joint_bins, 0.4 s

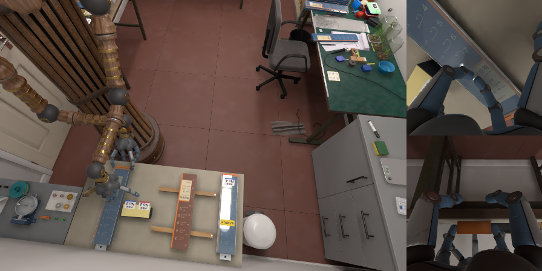R joints -81 -9 27 92 -40 -90 53, 481 -78 -14, 52 -47 -72, 85 19 49, 111, tips 0 -50 179, 49 0 179, 0 81 181, -81 0 181. L joints -32 29 -13 64 6 -80 90, 640 -215 44, 15 -14 -98, -68 -74 -1, 195, tips 0 147 156, 12 -1 171, 0 -139 161, -9 3 168. Torso joints 542. Base. Camera 1106 82 1262, -35 26 -90, 59 81 0

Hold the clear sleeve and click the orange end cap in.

128 128 128 128 128 128 128 122 128 128 128 128 128 128 127 122 128 133 129 128 128 128 128 128 128 128 128 255 128 128 128 128 128 128 128 128 128 128 128 128 128 128 128 128
